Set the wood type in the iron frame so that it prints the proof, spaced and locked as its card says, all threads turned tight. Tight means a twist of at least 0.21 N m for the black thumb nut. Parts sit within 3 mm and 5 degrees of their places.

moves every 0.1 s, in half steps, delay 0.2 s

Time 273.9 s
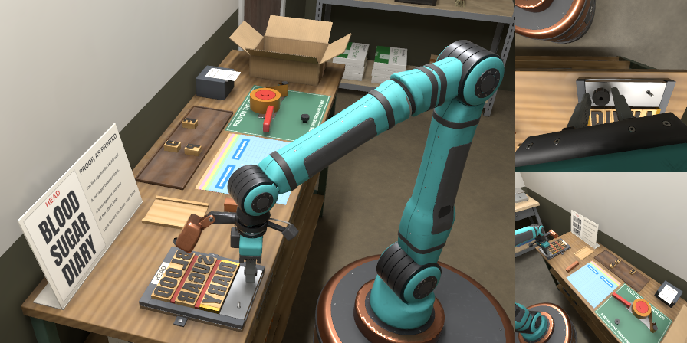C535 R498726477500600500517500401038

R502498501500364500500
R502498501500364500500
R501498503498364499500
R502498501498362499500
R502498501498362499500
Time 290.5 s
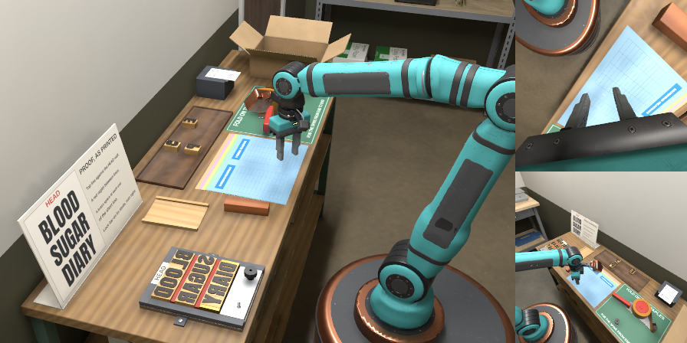C535 R524716587500600499420499440042

R543502666503436499500
R543504666503436499500
R541504665503438499500
R541506665503438499500
R542510663503438499500
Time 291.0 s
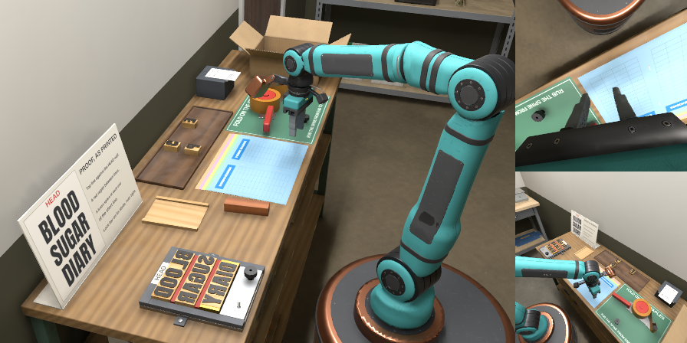C535 R532717622500600499456499410042

R540516658501440498500
R538524645501444498500
R530532617500454500500
R522536583502468501500
R512530547502482501500
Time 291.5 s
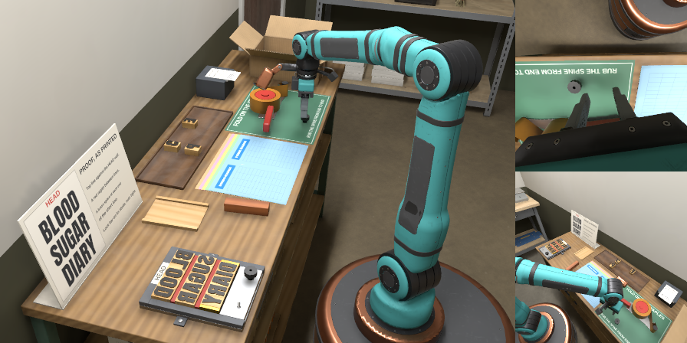C535 R540719656500600499499499400042

R507520522503492499500
R504510506
R502504501
hold
hold
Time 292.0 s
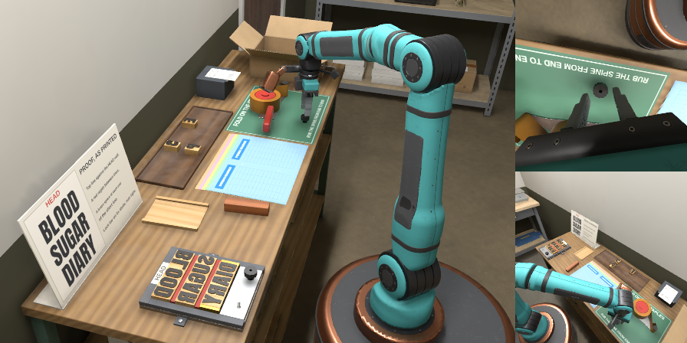C535 R543725667500600500514500401042

hold
hold
hold
R502498496
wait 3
R501504498500484500500
